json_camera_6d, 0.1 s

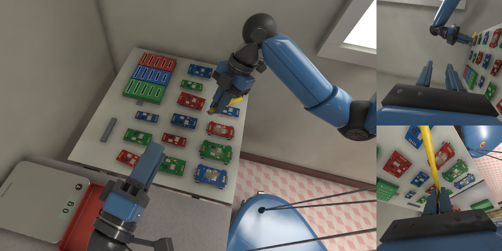R 84 -54 659, -34 70 62, 65 65 -38, 10. L -61 52 435, 42 -82 39, -6 40 91, 34. Base. Camera 653, 6 -54 -84
{"right": {"position": [0.084, -0.054, 0.659], "rotation": [0.675, -0.279, 0.683, 0.655, 0.653, -0.380], "gripper": 0.010}, "left": {"position": [-0.061, 0.052, 0.435], "rotation": [0.906, 0.406, -0.119, -0.061, 0.404, 0.913], "gripper": 0.034}, "base": [0.000, 0.000, 0.000]}

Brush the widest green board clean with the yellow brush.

{"right": {"position": [0.117, -0.036, 0.702], "rotation": [0.461, -0.635, 0.620, 0.871, 0.458, -0.178], "gripper": 0.000}, "left": {"position": [-0.061, 0.052, 0.435], "rotation": [0.906, 0.406, -0.120, -0.060, 0.404, 0.913], "gripper": 0.034}, "base": [0.000, 0.000, 0.000]}
